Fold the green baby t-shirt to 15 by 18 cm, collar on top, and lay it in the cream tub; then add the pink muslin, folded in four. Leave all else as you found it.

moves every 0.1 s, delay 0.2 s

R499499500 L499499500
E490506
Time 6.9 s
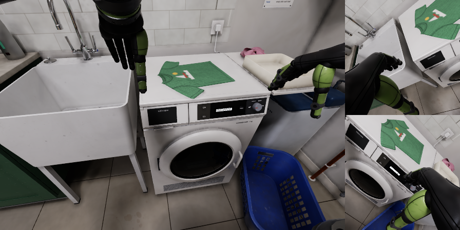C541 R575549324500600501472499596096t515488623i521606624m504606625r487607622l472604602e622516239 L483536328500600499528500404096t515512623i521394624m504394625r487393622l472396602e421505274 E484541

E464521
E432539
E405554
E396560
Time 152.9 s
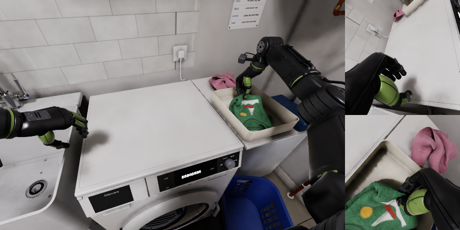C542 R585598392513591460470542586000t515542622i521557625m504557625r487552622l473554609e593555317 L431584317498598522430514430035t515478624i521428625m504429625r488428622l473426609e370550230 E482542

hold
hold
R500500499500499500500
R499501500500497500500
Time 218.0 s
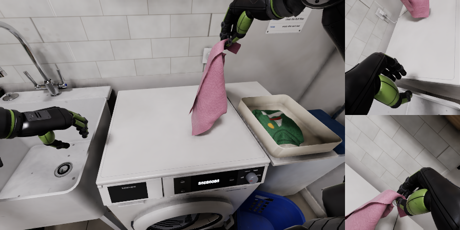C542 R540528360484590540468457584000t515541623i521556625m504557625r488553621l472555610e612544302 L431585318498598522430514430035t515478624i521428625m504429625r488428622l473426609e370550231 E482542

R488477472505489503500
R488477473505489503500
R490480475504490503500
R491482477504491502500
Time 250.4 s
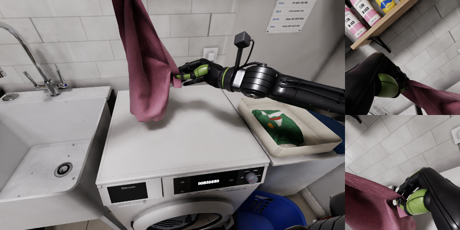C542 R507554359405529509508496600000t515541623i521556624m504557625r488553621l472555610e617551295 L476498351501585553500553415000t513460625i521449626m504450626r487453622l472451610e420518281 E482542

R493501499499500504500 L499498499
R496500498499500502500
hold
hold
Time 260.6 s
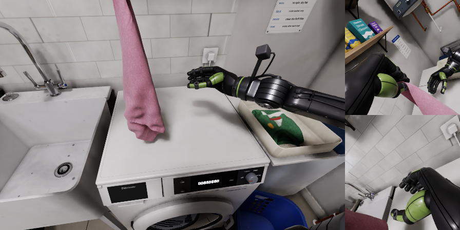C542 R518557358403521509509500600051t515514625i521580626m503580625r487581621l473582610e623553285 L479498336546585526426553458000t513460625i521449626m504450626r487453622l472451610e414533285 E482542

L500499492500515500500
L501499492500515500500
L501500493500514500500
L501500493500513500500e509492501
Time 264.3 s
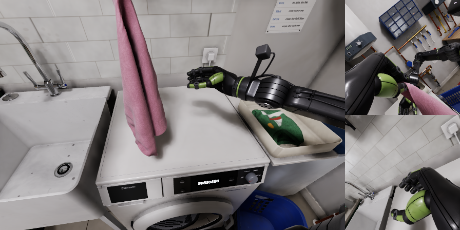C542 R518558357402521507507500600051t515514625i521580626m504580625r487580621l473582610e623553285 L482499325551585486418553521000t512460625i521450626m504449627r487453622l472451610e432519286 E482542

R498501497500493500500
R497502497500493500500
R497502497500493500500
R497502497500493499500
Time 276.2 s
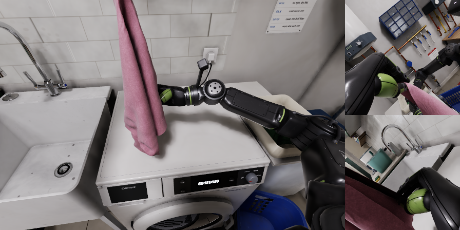C542 R480567336424517437436500577000t515544622i521555625m504554624r488551622l472553609e597575311 L483499325551585486418553521000t512460625i521450626m504449627r487453622l472451610e432519285 E482542

R501498500 L498499496500484507500
R502498500 L499499496499484506500
R504499501 L499500496499483505500
R505499502 L498500497500483505500
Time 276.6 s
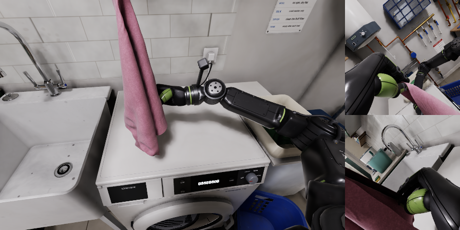C542 R480567336424517437436500577000t515544622i521555625m504554624r488551622l472553609e597574311 L482499325546588494412547507000t512460625i521449626m504449627r487453622l472451610e425522285 E482542

R506499503 L497501496501483503500
R507498504 L496501495502483501500
R508498505 L495502496502482500500e475504488
R509498505 L495502496502482499500
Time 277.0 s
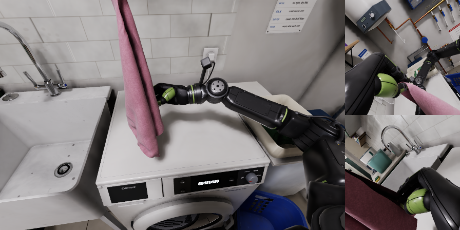C542 R483567337424517437436500577000t515544622i521555625m504554624r488551622l472553609e598575310 L482500325540591505410540484000t512460625i521449626m504449626r487453622l472451610e416524282 E482542

R512498506 L494502496502483497500
R513497507 L494503496503484495500
R514496509 L493504495504484494500
R515494509e505494498 L492504495505484493500
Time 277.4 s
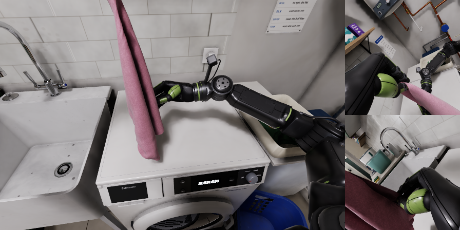C542 R487566340424517437436500577000t515544622i521555625m504554624r488551622l472553609e600575309 L480501324538591518418542461000t513460625i521449626m504450626r487453622l472451610e406526277 E482542

R517493509 L492505495506486491500
R518490509 L491506494507488490500
R519489510 L490506494507489489500
R519486510501500499500 L490506494508490487500
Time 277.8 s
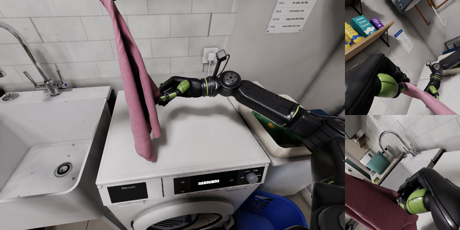C542 R494564345424517437436500577000t515544622i521555625m504554624r488551622l472553609e602573308 L477503323542584534434554447000t513460625i521449626m504450626r487453622l472451610e396531271 E482542

R518484509 L489507495509493487500
R517481508502500499500 L488508495509496487500
R516480507503501498500 L488508494510499486500
R514479506504502496500 L488509494512501487500e485534481
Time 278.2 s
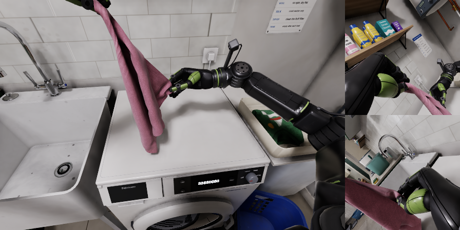C542 R503559349424518437436500577000t515544622i521555625m504554624r488551622l472553609e604570307 L473506322550570551454571447000t513460625i521449626m504450626r487453622l472451610e386541264 E482542

R511480504506503495500 L489509495513504490500
R508482501507503495500 L490508496514506493500
R505484500507503494500 L491507496515508495500
R503487499507503494500 L491506497515508498500
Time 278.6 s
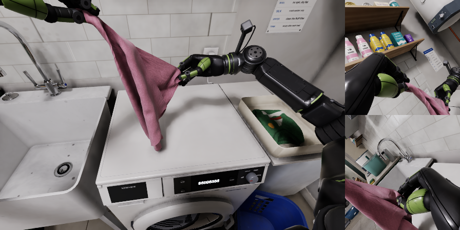C542 R509550353424526441438498579000t515544622i521555625m504554624r488551622l472553609e606565307 L468509321562550560468586461000t513460625i521449626m504450626r487453622l472451610e380555256 E482542

R501491499507503494500e503487499 L492504498514507502500
R500494498507503495500 L494503498514507506500
R499496498507503495500 L496502498515507508500
R498498498507503494500 L498502498516507508500
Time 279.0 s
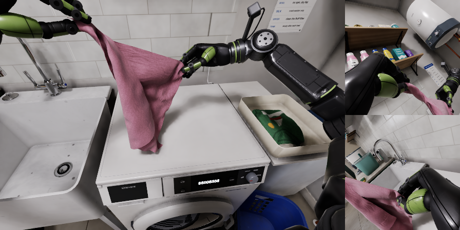C542 R511545353424539448442496581000t515544622i521555625m504554624r488551622l472553609e607560306 L465511320571534562468593485000t513460625i521450626m504450626r487453622l472451610e379567252 E482542

R498498498506503495500 L498501498515506509500
R499498498505503496500 L498500498514505511500
R499498497505502496500 L499500498514504512500
R499498497505502496500 L500500498514504511500
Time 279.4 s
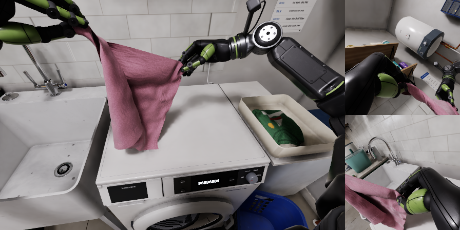C542 R511545353425550456445492583000t515544622i521555625m504554624r488551622l472553609e608557306 L464512319573529562457590509000t513460625i521450626m504450626r487453622l472451610e386577259 E482542

R499498498505502496500 L499499498514504511500e508497511
R499498498505502496500 L499499498514504511500
R499499498505502496500 L499499499513504511500
R500498497505502497500 L500500499513503512500
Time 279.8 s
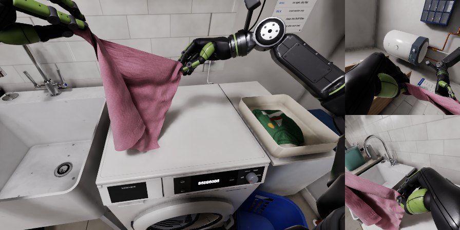C542 R510545353427557462447489584000t515544622i521555625m504554624r488551622l472553609e609555305 L463512319572528563443577530000t512460625i521450626m504450626r487453622l472451610e391577264 E482542

R501497497504502497500 L500499498513503512500
R501496497504502497500 L500499498513503512500
R501496498504502496500 L500499498514503511500
R502496498504502496500 L499499498514503511500e501488505
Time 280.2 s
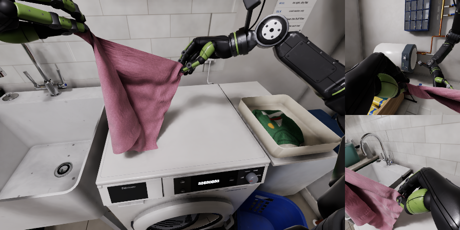C542 R511545353429563468449486585000t515544622i521555625m504554624r488551622l472553609e609554305 L463513319571528565434558548000t512460625i521450626m504450626r487453622l472451610e393574269 E482542

R502496497504502497500 L499499499513503512500
R503496497504502497500 L500499499513503512500
R503495497504501497500 L501500498513503511500
R503495497504501497500 L500500498513503511500
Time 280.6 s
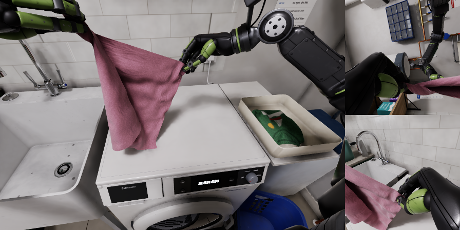C542 R512544352432569475451483586000t515544622i521555625m504554624r488551622l472553609e610553304 L463513319569526567428534561000t512460625i521450626m504450626r487453622l472451610e394569271 E482542

R503496497504502497500 L500500499514504511500
R503496497503502497500 L500500499513504510500
L500499498508502506500
R500498498
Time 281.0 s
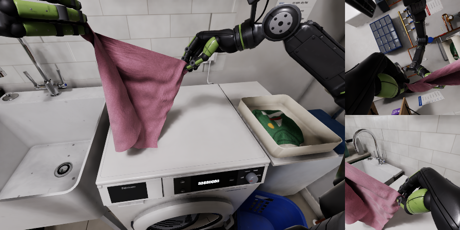C542 R513543352435573481453480586000t515544622i521555625m504554624r488551622l472553609e611551303 L464513319569524569428508569000t512460625i521450626m504450626r487453622l472451610e396564274 E482542

hold
L499499499
hold
hold
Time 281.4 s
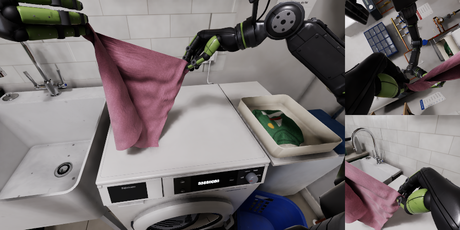C542 R514542352436574482453480586000t515544622i521555625m504554624r488551622l472553609e611551303 L464513319569523569429499571000t512460625i521450626m504450626r487453622l472451610e396563275 E482542

hold
hold
hold
hold
hold
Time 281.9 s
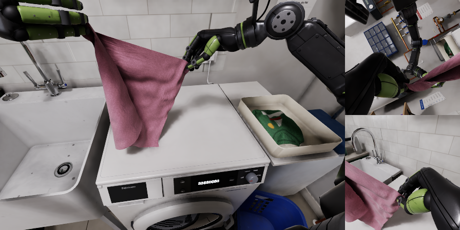C542 R514542352436574482453480586000t515544622i521555625m504554624r488551622l472553609e611551303 L464513319569523569429499571000t512460625i521450626m504450626r487453622l472451610e396562275 E482542

hold
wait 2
L500499499501500500500
L503499500503498501500e495496496
L507500501505497503500e491492493
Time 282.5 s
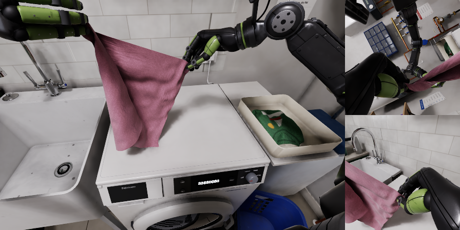C542 R514542352436574482453480586000t515544622i521555625m504554624r488551622l472553609e611551303 L464513319569523569429499571000t512460625i521450626m504450626r487453622l472451610e396563275 E482542

L510500502508495505500e490490492
L511502504511494507500e489485491
L512504505515494509500e486482487
L511507506518494512500e485481485
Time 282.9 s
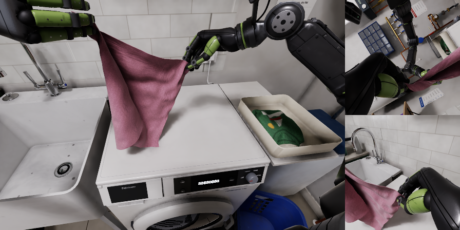C542 R514542352436574482453480586000t515544622i521555625m504554624r488551622l472553609e611551303 L467513321564520574426491567000t512460625i521450626m504449626r487453622l472451610e393559272 E482542

L509508506523495515500e484475481
L505512506526496519500e483476478
L502514504529497522500e484474475
L499515501531499524500e485475473
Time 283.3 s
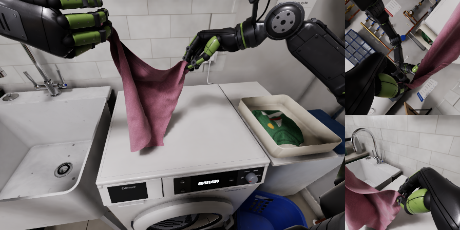C542 R514542352435574482453480586000t515544622i521555625m504554624r488551622l472553609e611551303 L471516325555509583425460553000t512460625i521450626m504449626r487453622l472451610e387550266 E482542

L496516499532501524500e485481471
L494517496530502523500e486484470
L492517493527503520500e488486469
L492516491524504518500e489488469
